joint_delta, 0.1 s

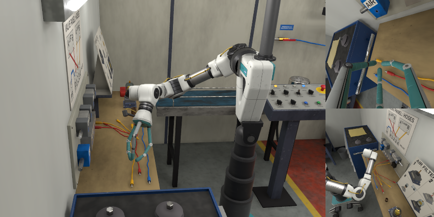R joints 54 20 -60 97 -113 62 -14, 512 209 956, 18 69 -70, -18 -67 -72, 16, tips 0 -18 199, 11 6 199, -12 6 199. Torso joints 390. Base. Camera 427 1265 1656, -2 -91 -41, -100 0 4

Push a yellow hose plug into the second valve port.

R485474483428567481357501i500500500m500500500 B500500500
